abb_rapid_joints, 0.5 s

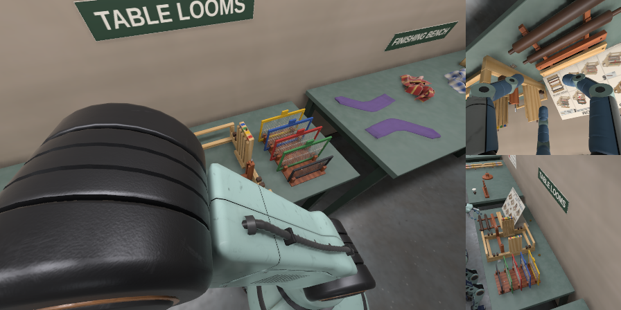R joints -68 31 120 -68 52 106, 285 338 185, 59 -23 -77, 78 39 49, 72, tips 0 -44 147, 38 22 146, -38 22 146. Torso joints 278. Base. Head -31 54. Camera 35 172 779, 50 -30 -81, -52 -86 0
MoveAbsJ [-68.0,31.3,119.6,-67.9,51.9,105.5], vmax, fine, tool0;
g_MoveTo 71.6;
Set_thumb [0.0,-44.4,146.8];
Set_index [37.7,21.6,146.5];
Set_middle [-37.6,21.7,146.5];
Set_torso [278.1];
Set_base [0.0,0.0,0.0];
Set_head [-31.2,54.2];

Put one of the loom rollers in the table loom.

MoveAbsJ [-69.9,40.2,113.5,-73.2,44.3,141.7], vmax, fine, tool0;
g_MoveTo 45.7;
Set_thumb [0.0,-29.2,144.9];
Set_index [22.5,12.9,144.2];
Set_middle [-22.3,13.1,144.2];
Set_base [0.0,0.3,0.0];
